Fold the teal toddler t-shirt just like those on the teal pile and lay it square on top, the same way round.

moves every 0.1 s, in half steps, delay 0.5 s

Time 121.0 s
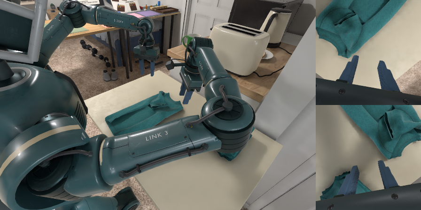C542 R530607375488599505490494599042e534557298 L493608421502599487404506527042e416545433

R508516515500536506500 L508516515494466500500
R508514515500538506500 L508516515496464501500
R508514517500538506500 L510516515496466501500
R510514517501538504500 L510516515494466500500
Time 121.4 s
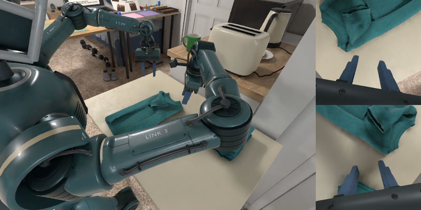C542 R532610379485599509519494598042e534558299 L495611424505599484400506502042e417547434

R508514517501538504500 L510516517494466500500
R508514517500538506500 L508516517493464502500e504502499
R508514517500536506500 L510516515493464502500
R510514517500536506500 L510514515496466501500
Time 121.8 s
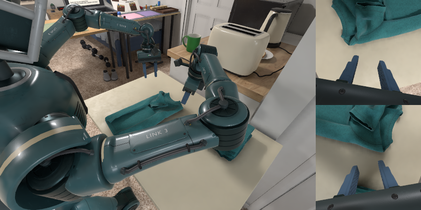C542 R534613382484598513545496589042e534560301 L497615427509598482403504476042e417549435

R508516517502534507500e500504506 L510520515494468500500
R506530522506522510500e500512506 L518532511488480497500
R503546528510510515500 L524546505483492493500
R500556531511502520500 L527554501479498492500
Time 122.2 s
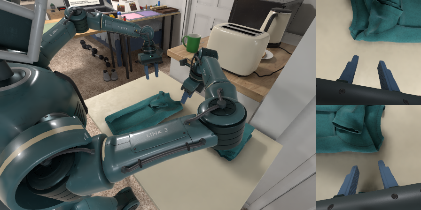C542 R536616386484597518568498573042e534561302 L499618431513597479413501452042e418550435

R500550529512500518500 L527550501481500493500
R499530518507500510500 L516530500489500495500
R500510506 L506510500
hold
